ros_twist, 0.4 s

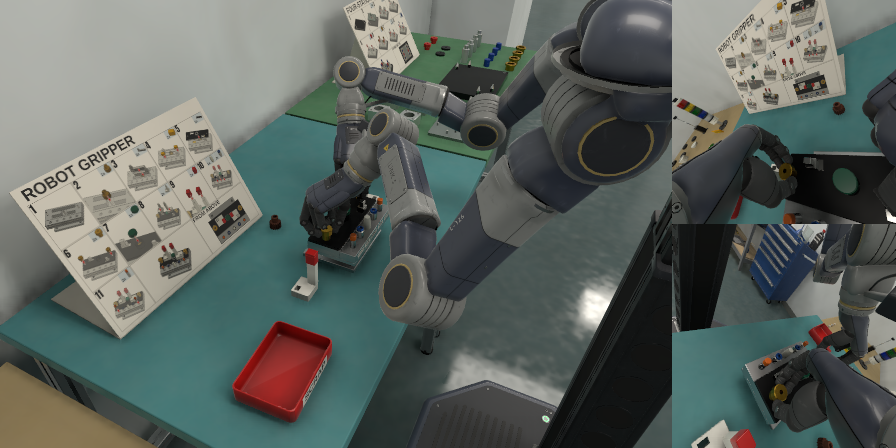R 476 -81 101, 0 0 -100, -50 86 0, 16, tips 14 32 123, 23 65 125, 6 61 124, -10 41 59, -21 41 53. L 474 77 102, 0 0 -100, -83 -56 0, 17, tips 16 -30 124, 23 -61 125, 6 -63 125, -10 -40 59, -21 -41 54. Base. Camera 125 748 701, 35 -71 -62, -90 -44 1

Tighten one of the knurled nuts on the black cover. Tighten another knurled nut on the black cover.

right_twist: {linear: {x: -0.003, y: 0.001, z: -0.001}, angular: {x: 0.00, y: 0.00, z: -1.73}}
right_gripper: {position: 0.001}
right_thumb: {thumb_x: 0.001, thumb_y: 0.003, thumb_z: 0.000}
right_index: {index_x: 0.000, index_y: -0.003, index_z: -0.001}
right_middle: {middle_x: 0.000, middle_y: 0.000, middle_z: 0.000}
right_ring: {ring_x: 0.000, ring_y: 0.001, ring_z: -0.004}
right_little: {little_x: -0.001, little_y: 0.002, little_z: -0.002}
left_twist: {linear: {x: -0.002, y: 0.002, z: -0.001}, angular: {x: 0.00, y: 0.02, z: -1.72}}
left_gripper: {position: 0.002}
left_thumb: {thumb_x: 0.000, thumb_y: 0.000, thumb_z: 0.000}
left_index: {index_x: 0.000, index_y: 0.000, index_z: 0.000}
left_middle: {middle_x: 0.000, middle_y: 0.000, middle_z: 0.000}
left_ring: {ring_x: -0.001, ring_y: -0.003, ring_z: -0.006}
left_little: {little_x: -0.001, little_y: 0.000, little_z: -0.002}
cmd_vel: {linear: {x: 0.000, y: 0.000}, angular: {z: 0.000}}
